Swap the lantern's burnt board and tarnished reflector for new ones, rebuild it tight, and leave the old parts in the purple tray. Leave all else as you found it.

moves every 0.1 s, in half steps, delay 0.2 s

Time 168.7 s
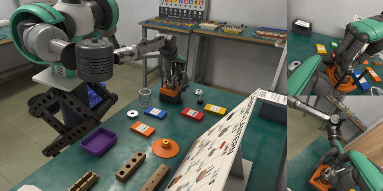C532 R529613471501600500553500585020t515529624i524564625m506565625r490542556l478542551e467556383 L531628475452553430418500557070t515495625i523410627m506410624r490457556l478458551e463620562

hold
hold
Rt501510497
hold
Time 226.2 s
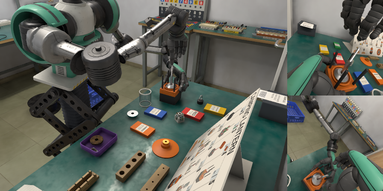C532 R530591471502600499521501598057t515511625i521584627m504582626r488580621l472583609e470562388 L531628475458555428414500550070t516495625i523409627m506409625r490457556l478458551e469609580

Rt500482497i502516497m502520499r502470454l506459462
Rr502486464l503478458
Rr501497483l500496472
Rl500501488
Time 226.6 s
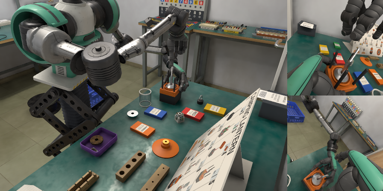C532 R530591471502600499521501598096t515489623i523605624m506605626r490540575l479538573e470562388 L531628475458555428414500550070t516495625i523409627m506409625r490457556l478458551e469609580

Rr500501495l501500495 Lt500476498i500513500
hold
Rr500500498
R500498498t500506502i500496501m500499500r500500499
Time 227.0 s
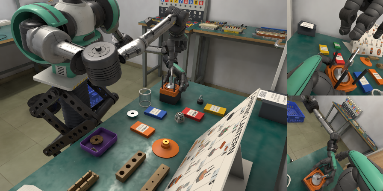C532 R530591471502600499521501598096t515488623i523606624m506606626r490540567l479539560e470562388 L531628475458555428414500550070t515495625i523409627m507409625r490457556l478458551e469609580

R503498478500494500500t500513502i500489501m500493500
R505500452500486500500t500516501i500485501m500488500e487500485
R508512426500478500500t500512500i500488500m500489500e482506479
R509524410500472500500t500510500i500488500m500488500e480512479
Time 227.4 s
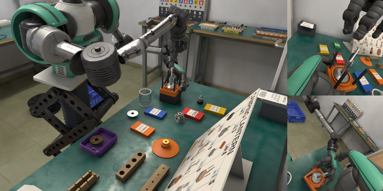C532 R530591466502600499516501599081t515500625i523594625m506599625r490540567l479539560e469562387 L531628475458555428414500550070t515495625i524409627m507409625r490457556l478458551e469609579

R510542406500468502500t500511500i500488500m500488500e485520486
R511556412500466502500t500513500i500488500m500488500e491524494
R510572426500466502500t500505500i500495500m500488500e496526501
R509584438500468502500t500503500i500496500m500495500e500528508
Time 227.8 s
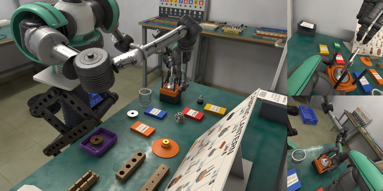C532 R532600447501600500493501600052t515514625i523579625m506583626r490540567l479539560e466566383 L531628475458555428414500550070t515495625i524409627m507409625r490457556l478458551e469609579

R507588444500470500500t500502500m500495500e503528513
R506588448498472500500t500499500i501500500m500499500e506526518
R505574456498476500500t500504499i500498499m500496499r500500499l500500499e508520518
R504556468500482500500t500501500i500499500m500498500l500500499e508514516
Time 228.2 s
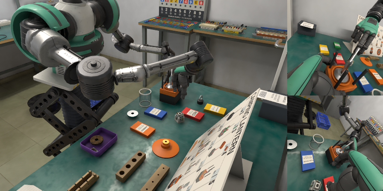C532 R534616436501600500474500597044t515517625i523575625m506576626r490540567l479539560e466570385 L531628475458555428414500550070t515495625i524409627m507409625r490457556l478458551e469609580

R500532482500488500500t500502500i500499500m500499500l500500501
R499510494498496500500t500506499i500497500m500497499r500500499l500500499
Rt500501500i500500501m501500500r500500501l500500501
Rt500499500i500501500m500501500r500500501
